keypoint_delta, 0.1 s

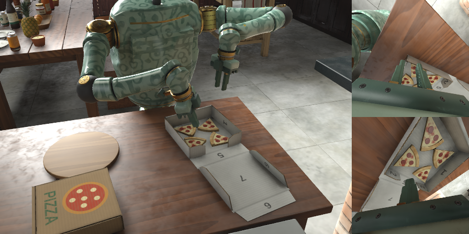R 49 601 929, 32 94 11, 23 -19 95, 0. L 166 580 1173, -11 99 -4, 61 4 -79, 28. Base. Camera 718, -2 53 85, 100 3 0

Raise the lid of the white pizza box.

R492503485505499505509496503 L490503496495499496496499497
